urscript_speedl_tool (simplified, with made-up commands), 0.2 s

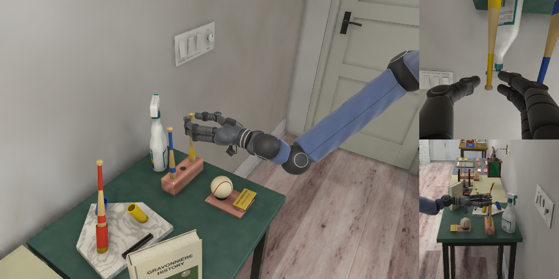R -43 534 901, -82 0 57, -57 0 -82, 35, tips 0 -30 176, 15 27 178, -15 29 178. Base. Camera 758, 1 56 83, 100 -1 0

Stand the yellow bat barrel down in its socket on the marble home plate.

speedl(in_tool([-0.003, 0.000, 0.018, 0.00, 0.00, 0.00]), a=5)
rq_move(208)
set_thumb([0.000, 0.010, 0.000])
set_index([0.000, -0.013, 0.000])
set_middle([0.000, -0.011, 0.000])
set_base([0.000, 0.000, 0.00])
